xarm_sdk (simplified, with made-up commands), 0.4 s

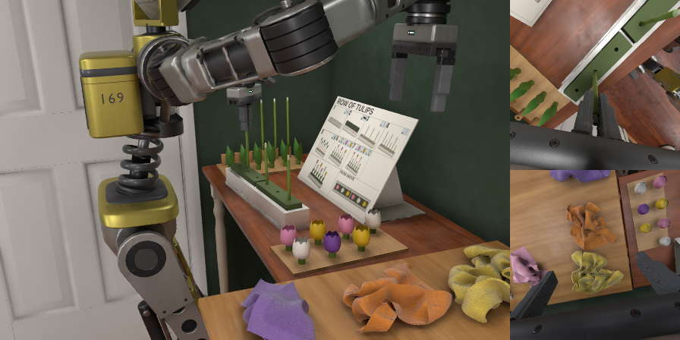R 418 -400 393, -8 0 -100, 0 100 0, 110. L 312 297 213, 0 0 -100, -81 -59 0, 7. Base. Camera -81 -1122 546, 27 91 -31, 96 -29 -4
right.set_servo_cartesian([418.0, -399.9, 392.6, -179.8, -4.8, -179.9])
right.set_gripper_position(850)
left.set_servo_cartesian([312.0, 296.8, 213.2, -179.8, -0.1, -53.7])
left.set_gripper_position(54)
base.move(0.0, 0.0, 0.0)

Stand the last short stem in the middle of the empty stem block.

right.set_servo_cartesian([417.9, -399.8, 392.5, -179.8, -4.8, -179.9])
left.set_servo_cartesian([311.9, 297.2, 202.8, -179.8, -0.1, -53.7])
left.set_gripper_position(0)
base.move(-0.2, 0.0, 0.0)
